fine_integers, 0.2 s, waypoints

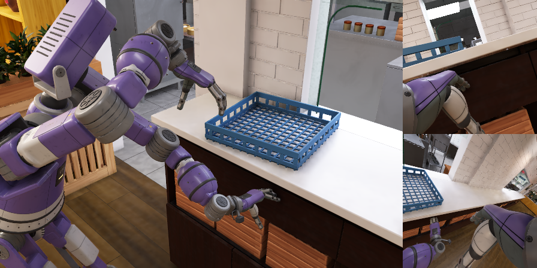R 481 56 537, 0 0 -100, 100 0 0, 96, tips 15 -12 123, 21 106 124, 4 106 125, -13 107 122. L 692 189 82, 57 25 -78, -43 -71 -55, 96, tips 15 11 123, 21 -104 125, 4 -104 125, -12 -106 121. Camera 663 -921 991, -16 86 -48, 98 17 -2
48130,5551,53724,22200,22221,12,9600,1492,-1201,12307,2112,10563,12425,394,10631,12533,-1256,10666,12163,69177,18890,8183,-24637,8419,-6757,9600,1499,1085,12312,2124,-10414,12478,371,-10417,12516,-1235,-10595,12069

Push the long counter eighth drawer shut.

48135,5574,53720,22200,22219,9,9600,1492,-1200,12307,2113,10562,12425,393,10631,12533,-1256,10666,12164,67936,17277,8182,-24647,8471,-6755,9600,1497,1070,12355,2121,-10423,12442,383,-10487,12596,-1247,-11145,11874
